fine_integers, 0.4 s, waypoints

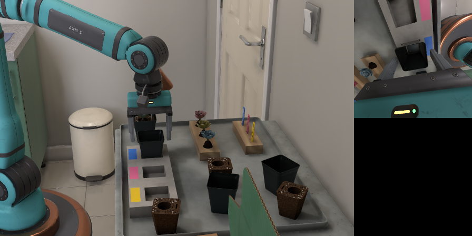R 497 -292 86, 0 0 -100, -100 4 0, 85. Camera 395 -1440 651, 14 90 -41, 99 -15 -1
49652,-29211,8583,21727,-22678,18,8542

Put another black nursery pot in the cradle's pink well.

52164,-30735,12812,21621,-22817,92,8542
